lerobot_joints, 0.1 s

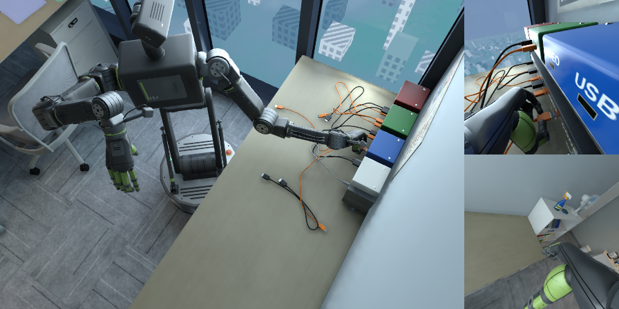R joints 123 19 -77 79 -96 101 -121, 501 -50 525, 0 0 -100, 100 0 0, 96, tips 15 -12 123, 21 106 124, 4 106 125, -13 107 122, -28 104 102. L joints 28 29 59 58 -48 -65 97, 283 800 22, 26 41 -88, 81 -59 -3, 4, tips 17 -33 107, 19 -59 109, 6 -45 62, -10 -43 56, -22 -42 51. Torso joints 473. Base. Camera 989 278 1526, -45 -3 -89, 9 99 -8
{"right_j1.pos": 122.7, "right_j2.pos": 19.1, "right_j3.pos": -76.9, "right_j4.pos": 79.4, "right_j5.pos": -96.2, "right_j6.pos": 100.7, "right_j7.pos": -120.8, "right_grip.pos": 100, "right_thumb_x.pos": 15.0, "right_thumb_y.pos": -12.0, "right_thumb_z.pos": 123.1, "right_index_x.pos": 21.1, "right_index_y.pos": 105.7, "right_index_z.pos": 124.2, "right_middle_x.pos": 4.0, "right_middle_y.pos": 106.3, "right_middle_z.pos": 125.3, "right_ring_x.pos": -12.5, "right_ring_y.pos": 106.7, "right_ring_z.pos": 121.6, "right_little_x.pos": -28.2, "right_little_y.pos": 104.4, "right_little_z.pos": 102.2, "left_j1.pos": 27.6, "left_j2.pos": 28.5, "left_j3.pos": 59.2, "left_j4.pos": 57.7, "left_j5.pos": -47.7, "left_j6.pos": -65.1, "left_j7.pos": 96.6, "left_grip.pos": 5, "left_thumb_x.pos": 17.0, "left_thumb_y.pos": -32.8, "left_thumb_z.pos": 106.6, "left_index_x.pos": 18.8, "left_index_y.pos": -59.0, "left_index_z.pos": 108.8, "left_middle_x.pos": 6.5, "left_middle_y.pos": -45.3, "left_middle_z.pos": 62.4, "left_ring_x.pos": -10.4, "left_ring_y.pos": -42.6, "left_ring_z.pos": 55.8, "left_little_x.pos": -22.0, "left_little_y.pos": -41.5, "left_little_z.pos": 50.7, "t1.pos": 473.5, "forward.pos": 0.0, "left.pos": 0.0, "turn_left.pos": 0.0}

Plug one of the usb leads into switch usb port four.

{"right_j1.pos": 122.7, "right_j2.pos": 19.0, "right_j3.pos": -77.0, "right_j4.pos": 79.2, "right_j5.pos": -96.2, "right_j6.pos": 100.6, "right_j7.pos": -120.8, "right_grip.pos": 100, "right_thumb_x.pos": 14.9, "right_thumb_y.pos": -12.0, "right_thumb_z.pos": 123.1, "right_index_x.pos": 21.1, "right_index_y.pos": 105.6, "right_index_z.pos": 124.3, "right_middle_x.pos": 3.9, "right_middle_y.pos": 106.3, "right_middle_z.pos": 125.3, "right_ring_x.pos": -12.6, "right_ring_y.pos": 106.7, "right_ring_z.pos": 121.6, "right_little_x.pos": -28.2, "right_little_y.pos": 104.3, "right_little_z.pos": 102.2, "left_j1.pos": 29.5, "left_j2.pos": 29.7, "left_j3.pos": 58.1, "left_j4.pos": 54.2, "left_j5.pos": -50.4, "left_j6.pos": -65.7, "left_j7.pos": 101.0, "left_grip.pos": 0, "left_thumb_x.pos": 20.1, "left_thumb_y.pos": -56.8, "left_thumb_z.pos": 90.6, "left_index_x.pos": 23.8, "left_index_y.pos": -35.0, "left_index_z.pos": 89.8, "left_middle_x.pos": 6.5, "left_middle_y.pos": -44.9, "left_middle_z.pos": 62.6, "left_ring_x.pos": -10.7, "left_ring_y.pos": -42.2, "left_ring_z.pos": 56.0, "left_little_x.pos": -21.5, "left_little_y.pos": -41.1, "left_little_z.pos": 51.4, "t1.pos": 473.5, "forward.pos": 0.1, "left.pos": 0.1, "turn_left.pos": 0.0}
